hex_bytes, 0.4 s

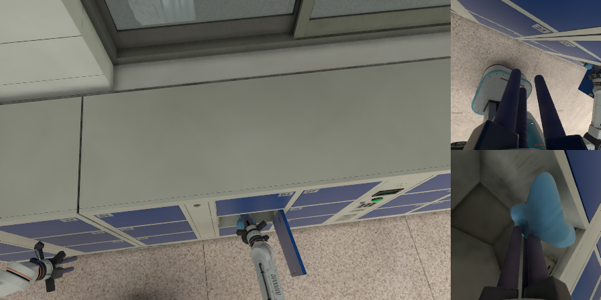R 87 1678 332, -27 54 80, 18 84 -51, 13. L -600 1393 95, 26 94 23, 70 -34 62, 30. Camera 2153, 0 93 37, 100 0 0

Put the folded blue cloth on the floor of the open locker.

83676094B856808806EF07FF801800800800800BE2
